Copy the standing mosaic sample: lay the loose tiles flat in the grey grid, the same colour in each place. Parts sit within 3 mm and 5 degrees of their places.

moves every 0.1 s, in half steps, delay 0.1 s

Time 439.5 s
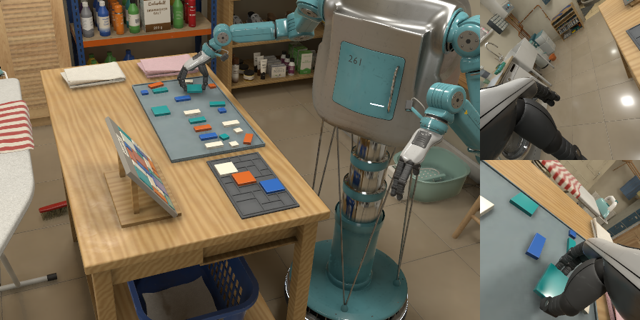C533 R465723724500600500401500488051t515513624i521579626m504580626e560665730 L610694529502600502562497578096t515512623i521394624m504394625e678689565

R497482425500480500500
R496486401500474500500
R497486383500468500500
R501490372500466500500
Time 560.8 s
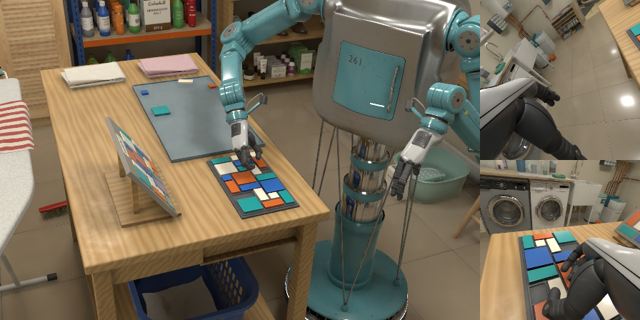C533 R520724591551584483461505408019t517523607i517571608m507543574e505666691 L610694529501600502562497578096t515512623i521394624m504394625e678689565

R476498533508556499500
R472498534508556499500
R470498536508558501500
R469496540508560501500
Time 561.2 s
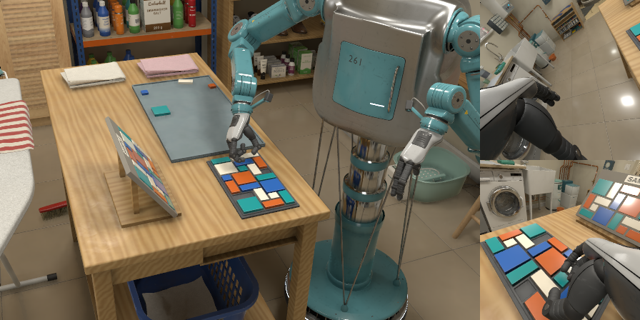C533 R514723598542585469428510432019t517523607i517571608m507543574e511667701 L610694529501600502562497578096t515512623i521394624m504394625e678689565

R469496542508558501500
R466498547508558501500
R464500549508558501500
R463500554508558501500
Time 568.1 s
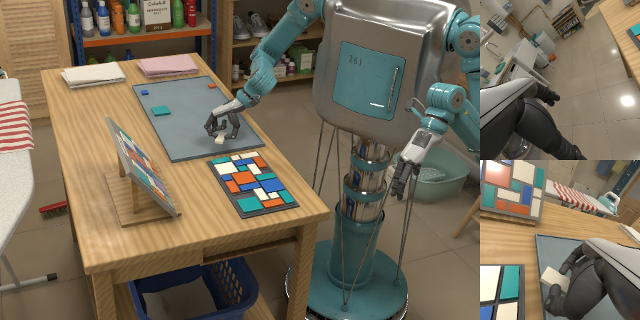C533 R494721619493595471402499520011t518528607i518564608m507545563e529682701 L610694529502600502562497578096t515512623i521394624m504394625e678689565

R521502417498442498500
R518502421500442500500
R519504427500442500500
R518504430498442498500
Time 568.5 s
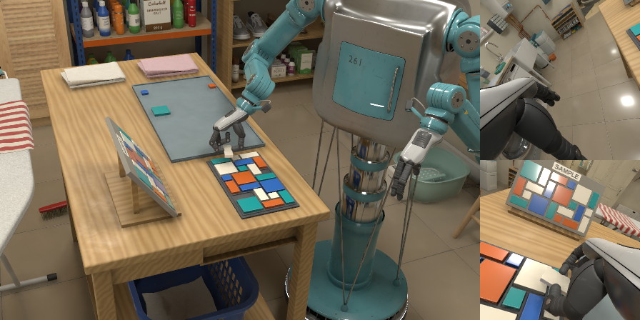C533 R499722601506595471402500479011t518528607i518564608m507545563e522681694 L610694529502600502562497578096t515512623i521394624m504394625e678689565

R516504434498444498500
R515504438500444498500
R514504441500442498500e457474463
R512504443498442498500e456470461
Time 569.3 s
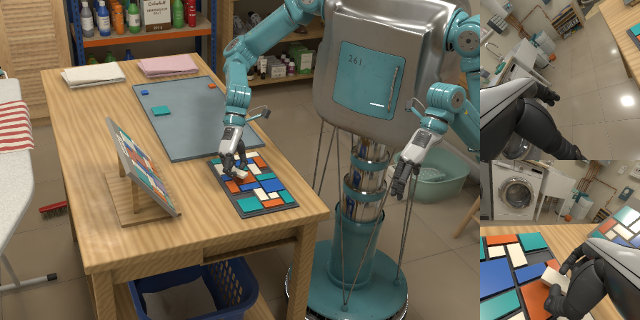C533 R507724575527595487455501411011t518528607i518564608m507545563e505672675 L610694529502600502562497578096t515512623i521394624m504394625e678689565

R508504456500444500500
R509504458498444500500
R509504462498442500500
R510504466500444500500
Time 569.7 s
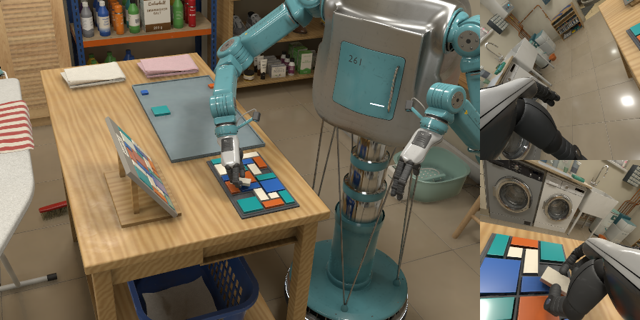C533 R509725568530595497489501401011t518528607i518564608m507545563e503669664 L610694529502600502562497578096t515512623i521394624m504394625e678689565

R509504470500450500500
R508504476500456500500
R505506483498466500500
R504508487498476500500
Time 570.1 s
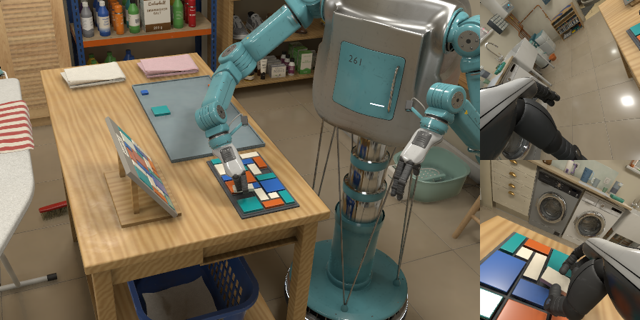C533 R511726562530595508526500403011t518528607i518564608m507545563e505668648 L610694529502600502562497578096t515512623i521394624m504394625e678689565

R503506493500488500500
hold
hold
hold
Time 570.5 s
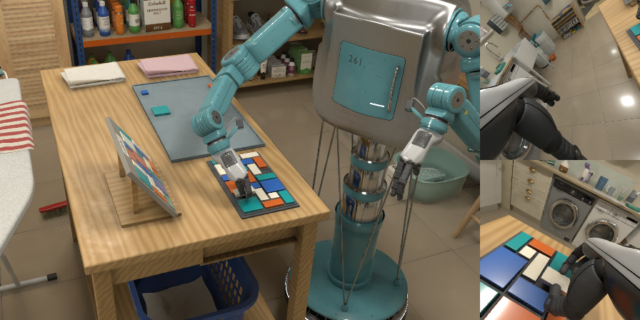C533 R512727560529595511536500407011t518528607i518564608m507545563e506667643 L610694529502600502562497578096t515512623i521394624m504394625e678689565

R498504500504500501500
R498506498509498502500
R500508498
R500508498t500504498i501494498
R500508502t500501499i500498499
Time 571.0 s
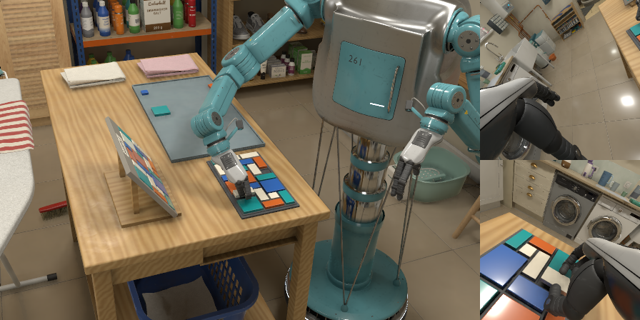C533 R511728560528595515537504407011t518528607i518564608m507545563e507666640 L610694529502600502562497578096t515512623i521394624m504394625e678689565

R500504500t500499500i500501500
R500502500t500498500
Rt500497500i500502500
Ri500503500
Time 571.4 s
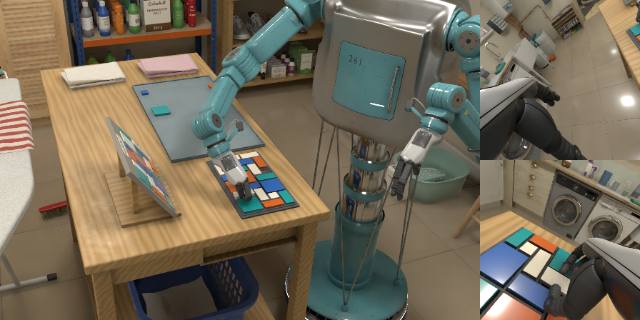C533 R511729560528595515537504407012t518527607i518564608m507545563e507667640 L610694529501600502562497578096t515512623i521394624m504394625e678689565

R500500500t499500500
R500490500t500501500
R500480500t500498500i499504500
R500482500500510500500t499496500i499505500m500499505
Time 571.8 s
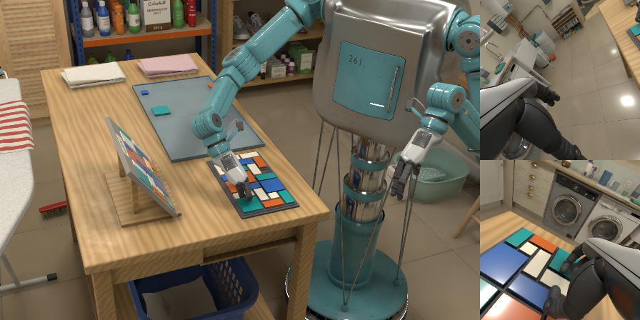C533 R511729560528595515537504407015t518526607i518567608m507545563e507667640 L610694529502600502562497578096t515512623i521394624m504394625e678689565

R500492502500520500500t499497500m500498507
R499498504500534500500m500499508
R499496504500544500500m500500506
R499496508500552500500t500500499
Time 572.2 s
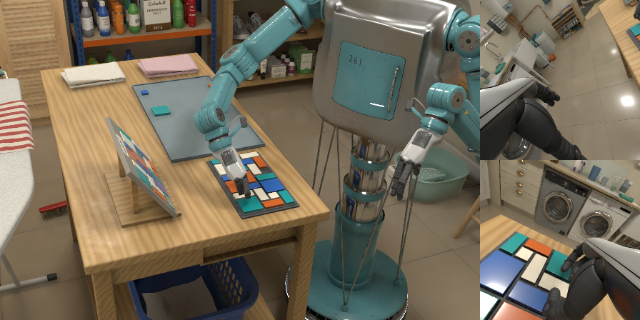C533 R511726560529595511524504403019t517523607i517571608m507543570e505667646 L610694529501600502562497578096t515512623i521394624m504394625e678689565

R500496510498556500500m499501502
R498496513498558500500
R499496514500560500500i500499499m500500501
R499496518500560500500
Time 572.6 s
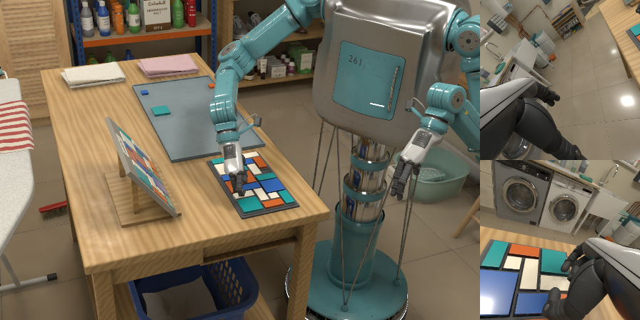C533 R511725562530595499485504401020t517523606i517572608m506544574e504670658 L610694529501600502562497578096t515512623i521394624m504394625e678689565

R498496521500560500500
R498496525500560500500
R497496527500560502500
R496498531500558502500
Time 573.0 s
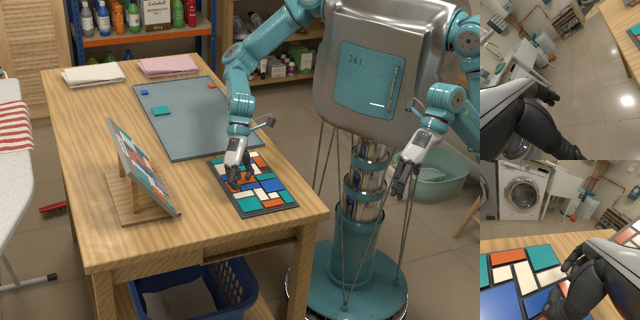C533 R511724566527595486444504417019t517523606i517571607m506543574e507675666 L610694529501600502562497578096t515512623i521394624m504394625e678689565

R496498533500558502500
R495498540500560502500
R496496543500560502500e533526512
R495498550500560502500
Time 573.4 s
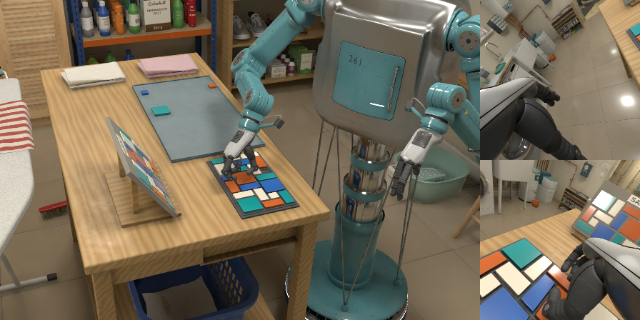C533 R509723573518595476415503448019t517523606i517571607m506543574e515681671 L610694529501600502562497578096t515512623i521394624m504394625e678689565

R494498554500558502500
R493498562502558502500
R492498569502560500500
R490498579502560500500
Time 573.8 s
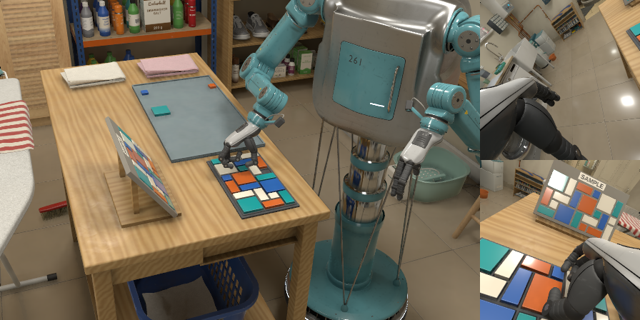C533 R507722584505595470401501488019t517523606i517571607m506543574e522686674 L610694529501600502562497578096t515512623i521394624m504394625e678689565

R488498588502558502500e525510528
R487498598502558502500e521506537
R485500608502556500500e521502547
R483500617502552500500e521496561
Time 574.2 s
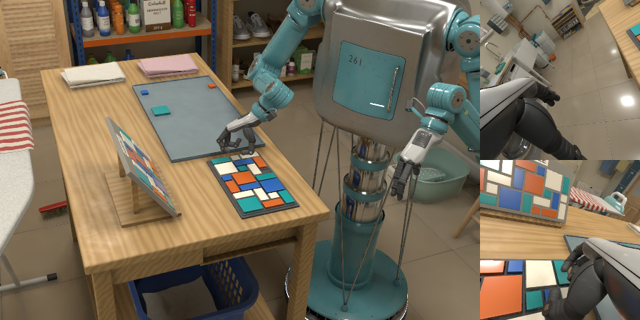C533 R504721602491595470405501531019t517523606i517571607m506543574e528689681 L610694529501600502562497578096t515512623i521394624m504394625e678689565

R480500624502550502500e521488569
R481500628502546500500e520480578
R479500630504540499500e520470586
R479502632504534499500e521458592
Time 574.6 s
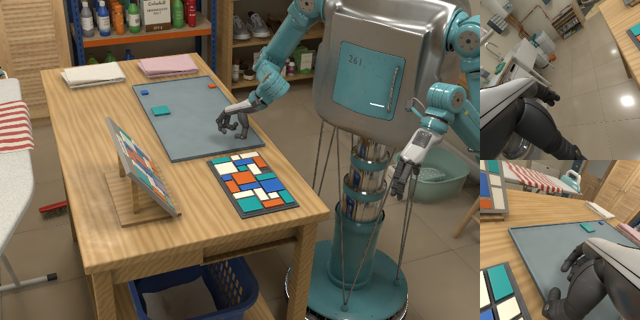C533 R500721628481595475422501563019t517523606i517571607m506543574e532686696 L610694529501600502562497578096t515512623i521394624m504394625e678689565

R479502632502530500500e524448595
R479502630502528500500e529440594
R479502630502524500500e535432589
R477504630502520502500e542426584
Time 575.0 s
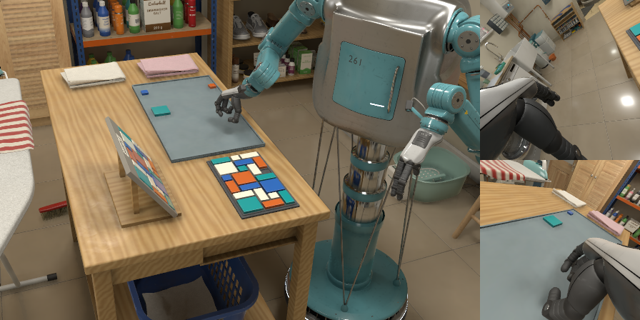C533 R495721656476595480438501579019t517523606i517571607m506543574e538676716 L610694529501600502562497578096t515512623i521394624m504394625e678689565

R477504630502518502500e548426575
R477502630502516500500e566436561
R479504630500514500500e599464539
R479504632500510502500e619492515
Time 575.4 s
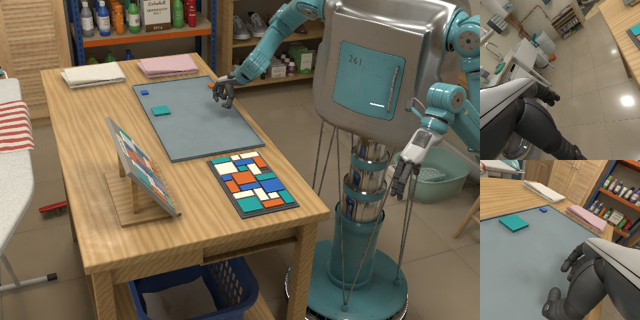C533 R490721683474595484449501586019t517523606i517571607m506543574e549660732 L610694529501600502562497578096t515512623i521394624m504394625e678689565

R478506634502508502500e615514493
R477508632502506502500e596526478
R479510628502506502500e572532471
R482512615e549536467
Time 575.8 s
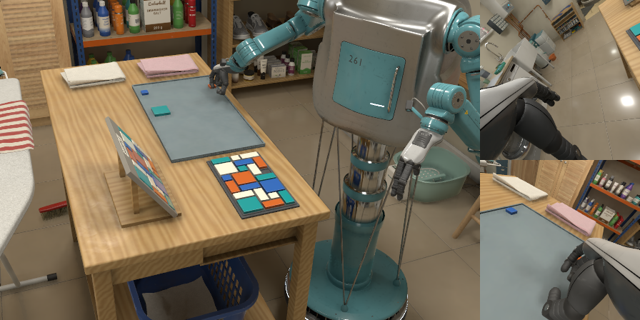C533 R485722711473595486455500589019t517523606i517571607m506543574e571661732 L610694529501600502562497578096t515512623i521394624m504394625e678689565

R485514596500502500500e529536468
R489518571e513532473
R493518548e503520485
R496512523
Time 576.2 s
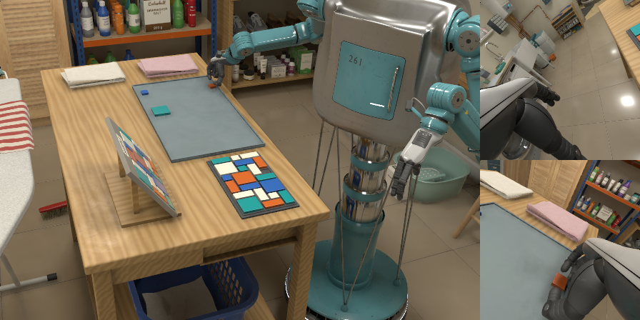C533 R482725733472595486457500590019t517523606i517571607m506543574e578667727 L610694529501600502562497578096t515512623i521394624m504394625e678689565

hold
hold
hold
hold
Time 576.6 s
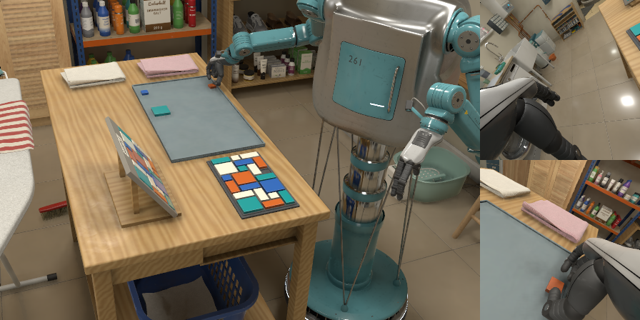C533 R481726736472595486457500590019t517523606i517571607m506543574e578668726 L610694529502600502562497578096t515512623i521394624m504394625e678689565

R500518500
R500530500t500502500i500498500
R500524498t500505500i500495500
R500510500
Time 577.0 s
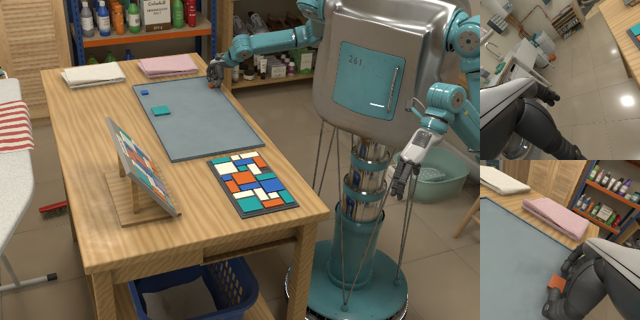C533 R481729736472595486457500590019t517523606i517570607m506543574e577670725 L610694529501600502562497578096t515512623i521394624m504394625e678689565

Ri500495500
Rt500502500i500495500
Ri501495500
Rt500499500i500499500
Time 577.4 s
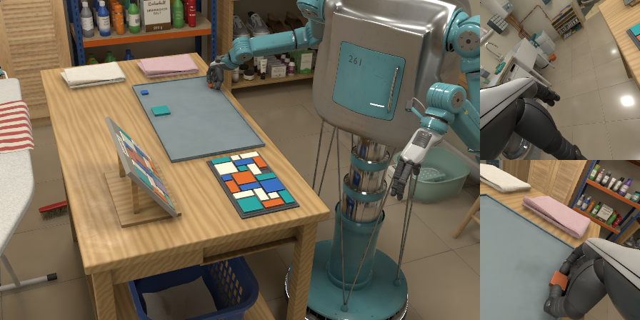C533 R481731736472595487457500590011t517527606i518565608m506543574e577670725 L610694529502600502562497578096t515512623i521394624m504394625e678689565

Rt500501499i500498499m500500498
R500498500t501505498i501496497m500500497
R500486500m500500497
R499472496t500506498i501493497m500500497
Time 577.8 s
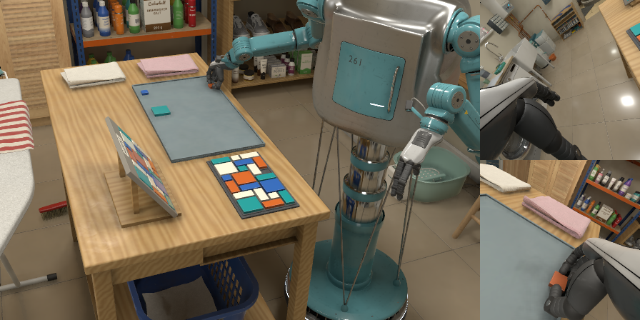C533 R481730735472595486457500590011t518528606i518564607m506543572e577670725 L610694529502600502562497578096t515512623i521394624m504394625e678689565

R498470480500498500500t500506498m500500497
R496476458m500500497
R495482428500496500500m500500497e492512491
R492484402500492500500e485520486
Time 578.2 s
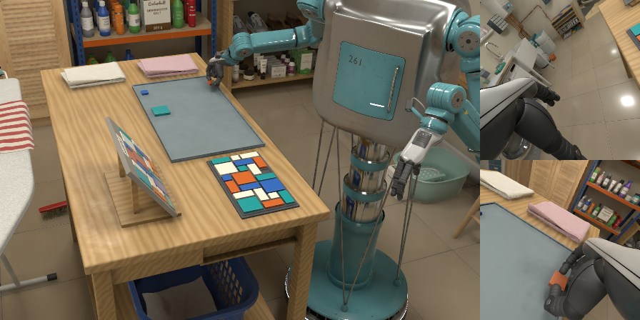C533 R481725729472595486456500590010t518528607i518564608m506543568e578670725 L610694529502600502562497578096t515512623i521394624m504394625e678689565

R494488381500490500500m500500497e480528479
R499490372500488500500
R503492369500486500500
R508494368500484498500m500501498e471538465
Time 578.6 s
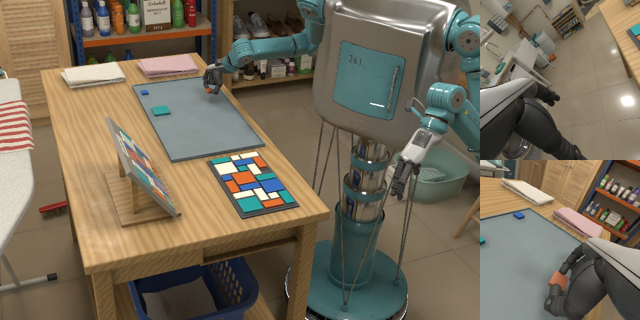C533 R480722704473595485449499586010t518528607i518564608m507543565e574675721 L610694529502600502562497578096t515512623i521394624m504394625e678689565

R512494368500484498500e469536465
R517496369498482500500e470536461
R523498370498480500500e474534458
R528498373500478500500e475532454
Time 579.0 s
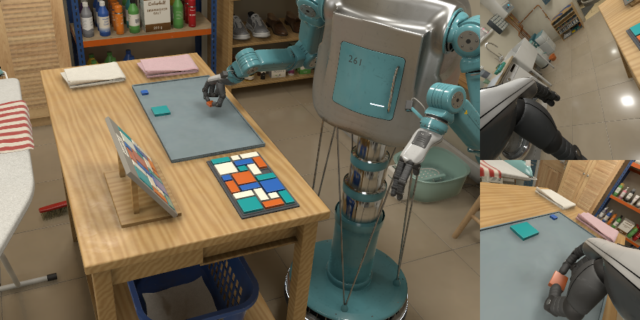C533 R483721676475595481439500579011t518528607i518564608m507544563e568683713 L610694529502600502562497578096t515512623i521394624m504394625e678689565

R532498374500476498500e479530451
R538500375498472498500e481528451
R544502376498470500500e485524454
R549504379500468500500e487522454
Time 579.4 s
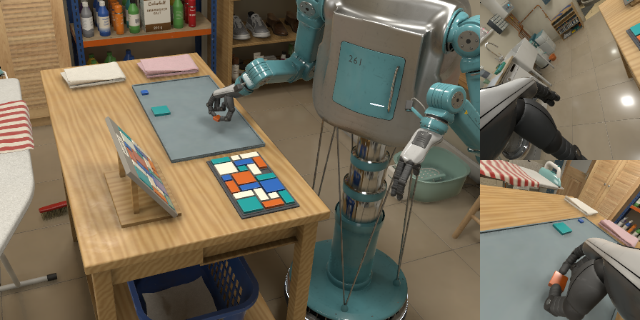C533 R492721646480595477423499564011t518528607i518564608m507544563e563691700 L610694529502600502562497578096t515512623i521394624m504394625e678689565

R554504382500464498500e490518455
R558506384498460498500e492516459
R563506387498454498500e492512465
R564508393500450498500e489508472
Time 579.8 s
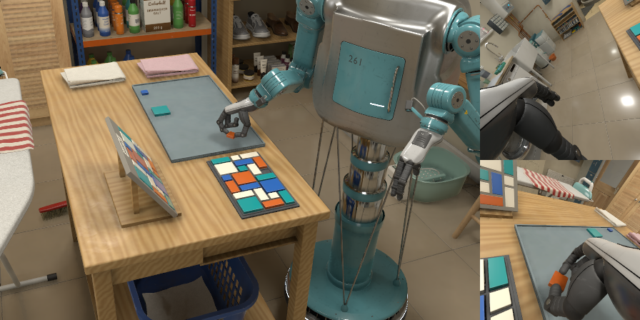C533 R503722624486595473410499544011t518528607i518564608m507544563e561694692 L610694529502600502562497578096t515512623i521394624m504394625e678689565

R563508401500448500500e486506478
R563508409498446500500e481504485
R561510420498442498500
R554512431500442498500
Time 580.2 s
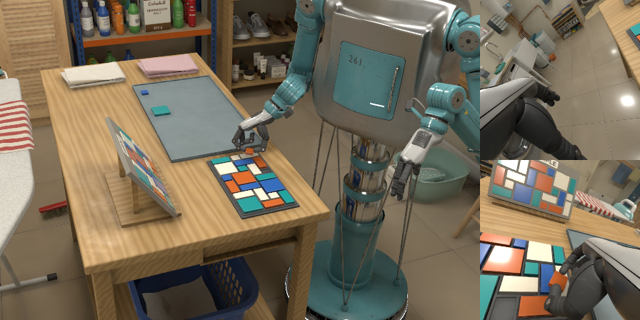C533 R517723603497595470400499507011t518528607i518564608m507544563e558696687 L610694529502600502562497578096t515512623i521394624m504394625e678689565

R543512447500448498500
R533512459498454498500
R523512471498466498500
R515512483500476498500
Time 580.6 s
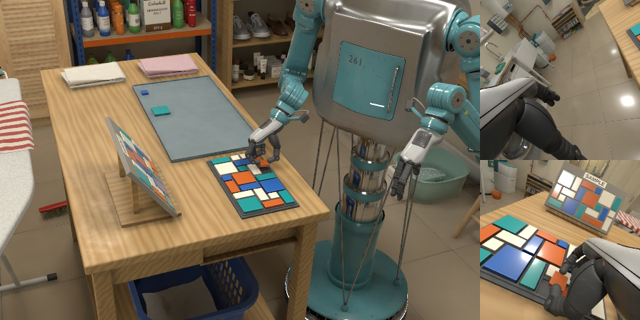C533 R526726593508595471404499471011t518528607i518564608m507544563e552695686 L610694529502600502562497578096t515512623i521394624m504394625e678689565

R507508493500488498500
R502504498
hold
hold
R498502502491498498500
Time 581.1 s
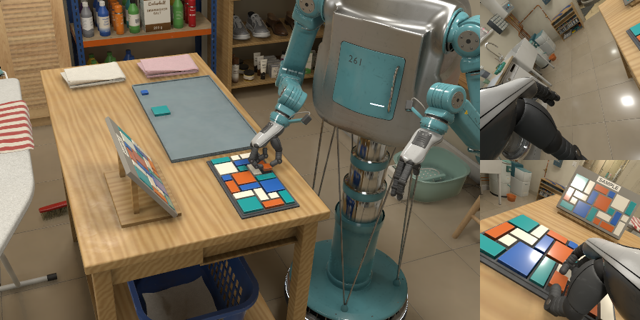C533 R528727591511595471407500464011t518528607i518564608m507544563e550695686 L610694529501600502562497578096t515512623i521394624m504394625e678689565

R498506502487496494500
R498508502489496496500
R500510500t499504498i501494498
R500508500500500500500t500502499i501498499
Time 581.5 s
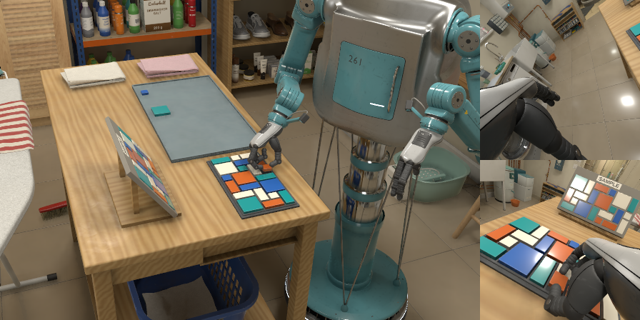C533 R527728591514593465407500462011t518528607i518564608m507544563e549694690 L610694529501600502562497578096t515512623i521394624m504394625e678689565

R500504500t500499500i500501500e494498501
R500502500t500498500
Rt500497500i499502500
Rt500498500i500503500m500500502
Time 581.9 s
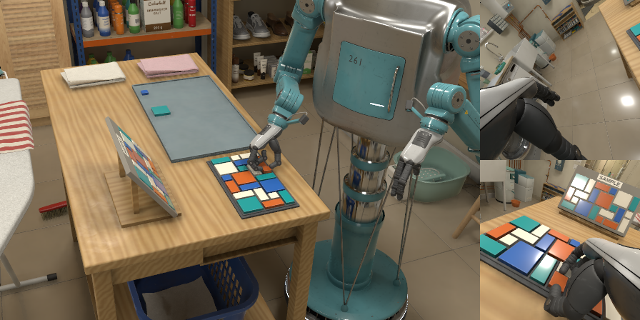C533 R527729591514593465407500462012t517527607i518565608m507544563e549693690 L610694529501600502562497578096t515512623i521394624m504394625e678689565

R500498500i500502500m500499506
R500488500
R502476500t499498500i499503500m500500506
R510466490t499493501i499508500m500500505
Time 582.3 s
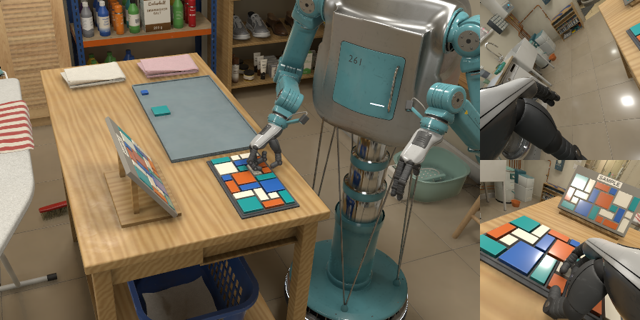C533 R527728591514593465408500462015t518526607i517567608m507543568e549693690 L610694529502600502562497578096t515512623i521394624m504394625e678689565

R520458478500498500500t498490503i498513503
R538446461502496502500t498489505i498511505m500500502
R553436446504494501500m500500501
R567430431504494501500m500500501e497514395
